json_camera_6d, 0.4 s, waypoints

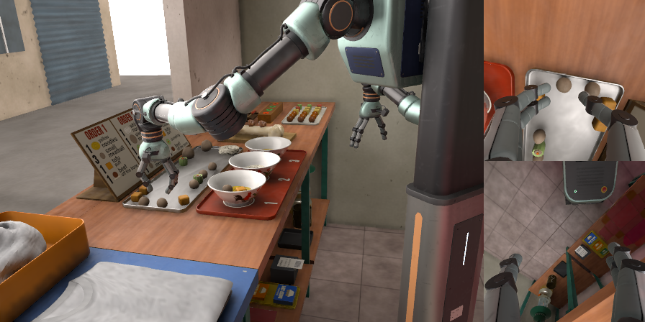R 472 -78 1537, 6 94 33, -88 20 -42, 126, tips 0 -75 146, 12 74 147, -12 74 147. L -244 78 1233, 6 94 33, -98 0 17, 42, tips 0 30 145, 12 -29 147, -12 -29 147. Base. Camera 1380, -5 -94 -33
{"right": {"position": [0.472, -0.078, 1.537], "rotation": [0.466, 0.269, -0.843, -0.883, 0.201, -0.424], "gripper": 0.126, "thumb": [0.000, -0.075, 0.146], "index": [0.012, 0.074, 0.147], "middle": [-0.012, 0.074, 0.147]}, "left": {"position": [-0.244, 0.078, 1.233], "rotation": [-0.163, 0.339, -0.927, -0.985, 0.003, 0.174], "gripper": 0.042, "thumb": [0.000, 0.030, 0.145], "index": [0.012, -0.029, 0.147], "middle": [-0.012, -0.029, 0.147]}, "base": [0.000, 0.000, 0.000]}

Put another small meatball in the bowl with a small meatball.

{"right": {"position": [0.472, -0.078, 1.537], "rotation": [0.466, 0.270, -0.843, -0.883, 0.200, -0.424], "gripper": 0.126, "thumb": [0.000, -0.075, 0.146], "index": [0.012, 0.074, 0.147], "middle": [-0.012, 0.074, 0.147]}, "left": {"position": [-0.243, 0.098, 1.240], "rotation": [-0.172, 0.337, -0.926, -0.984, -0.005, 0.180], "gripper": 0.042, "thumb": [0.000, 0.030, 0.145], "index": [0.012, -0.029, 0.147], "middle": [-0.012, -0.029, 0.146]}, "base": [0.000, 0.000, 0.000]}
